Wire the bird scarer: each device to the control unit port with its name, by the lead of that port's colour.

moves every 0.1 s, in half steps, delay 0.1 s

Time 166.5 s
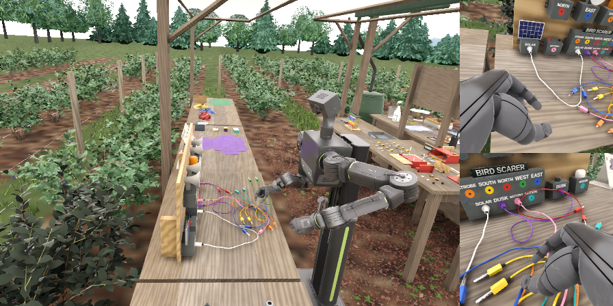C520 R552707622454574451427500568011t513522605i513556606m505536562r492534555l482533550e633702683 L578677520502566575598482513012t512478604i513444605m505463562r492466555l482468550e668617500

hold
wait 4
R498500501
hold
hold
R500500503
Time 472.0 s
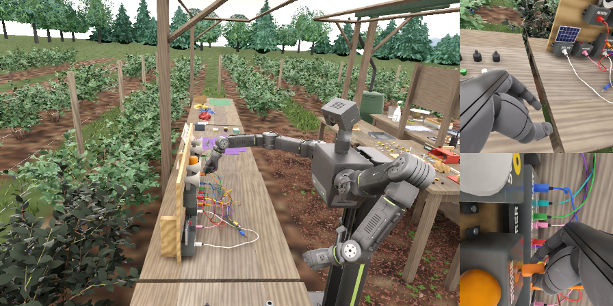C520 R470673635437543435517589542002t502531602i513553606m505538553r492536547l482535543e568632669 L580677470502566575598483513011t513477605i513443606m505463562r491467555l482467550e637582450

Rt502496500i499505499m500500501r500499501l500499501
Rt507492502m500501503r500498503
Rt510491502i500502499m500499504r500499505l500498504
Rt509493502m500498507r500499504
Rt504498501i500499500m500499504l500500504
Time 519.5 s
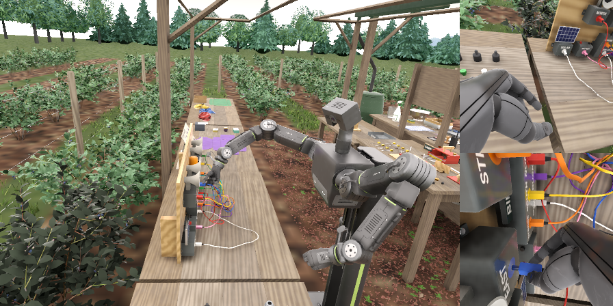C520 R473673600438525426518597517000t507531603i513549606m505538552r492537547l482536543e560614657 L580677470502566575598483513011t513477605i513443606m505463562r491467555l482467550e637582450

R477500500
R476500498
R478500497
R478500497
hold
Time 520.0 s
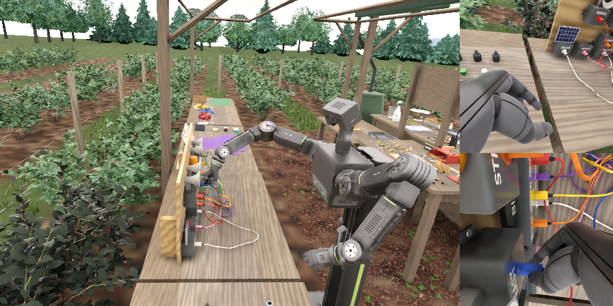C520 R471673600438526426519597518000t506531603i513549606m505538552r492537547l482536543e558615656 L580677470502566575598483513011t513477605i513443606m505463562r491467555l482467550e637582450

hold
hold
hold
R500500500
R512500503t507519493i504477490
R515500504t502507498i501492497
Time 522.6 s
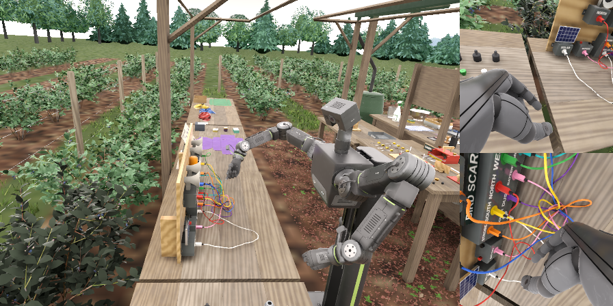C520 R511672627469520407483595526011t512523604i512557605m505536562r492534555l482533550e597624689 L580677470502566575598483513011t513477605i513443606m505463562r491467555l482467550e637582450

R626510568524444555500
R624510565525444556500
R621510561526446558500
R620508557528448557500e639548498
R618508554529450556500
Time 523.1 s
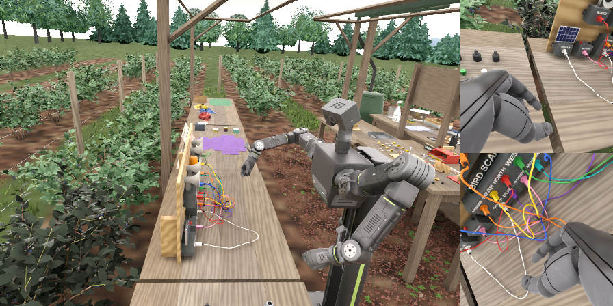C520 R538675641496531405436572526011t512523604i512557605m505536562r492534555l482533550e625633694 L580677470502566575598483513011t513477605i513443606m505463562r491467555l482467550e637582450

R616506551532452556500
R616506548532454556500
R614504545534456555500e629554455
R611502541534456552500e620556447
R602502536533460548500e606546445
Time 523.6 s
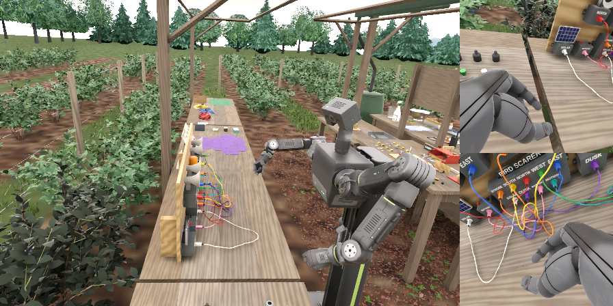C520 R558676650507551414411542517011t512523604i512557605m505536562r492534555l482533550e651643687 L580677470502566575598483513011t513477605i513443606m505463562r491467555l482467550e636582450

R590500530528466541500e589540445
R570500523522474533500
R552500516518480524500
R531500512511488514500
hold
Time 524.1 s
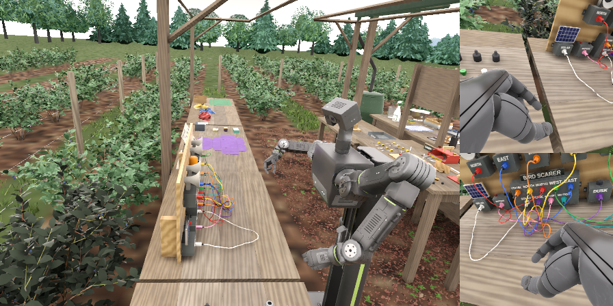C520 R571677655508565425402519506011t512523604i512557605m505536562r492534555l482533550e665649679 L580677470502566575598483513011t513477605i513443606m505463562r491467555l482467550e637582450

hold
hold
hold
hold
hold
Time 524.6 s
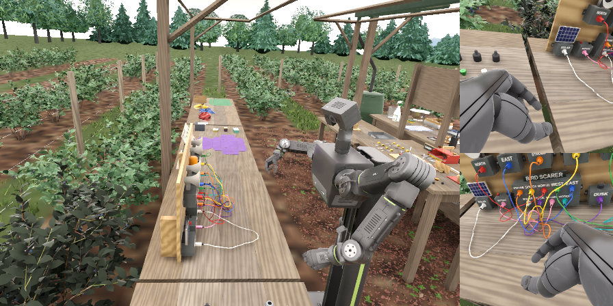C520 R572677655508566425402518505011t512523604i512557605m505536562r492534555l482533550e665649678 L580677470502566575598483513011t513477605i513443606m505463562r491467555l482467550e637582450

hold
R500500500
hold
hold
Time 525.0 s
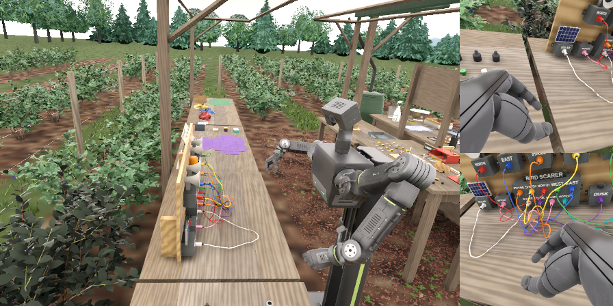C520 R572677655508566425402518505011t512523604i512557605m505536562r492534555l482533550e665649678 L580677470502566575598483513011t513477605i513443606m505463562r491467555l482467550e637582450

hold
R500500500
done
